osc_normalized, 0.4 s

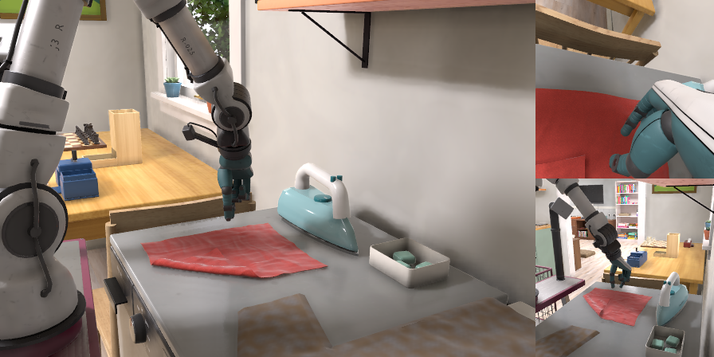R 654 110 930, -11 -22 -97, 43 87 -24, 15, tips 15 25 124, 15 68 125, 6 43 74, -10 40 66. Camera 358 -849 1288, 35 89 -27, 93 -37 1

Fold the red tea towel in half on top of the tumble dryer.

[-0.164, -0.071, -0.161, -0.117, 0.067, -0.035, 0.72, -0.001, 0.006, -0.001, 0.000, -0.013, 0.001, 0.001, 0.000, 0.003, 0.000, 0.000, 0.003]
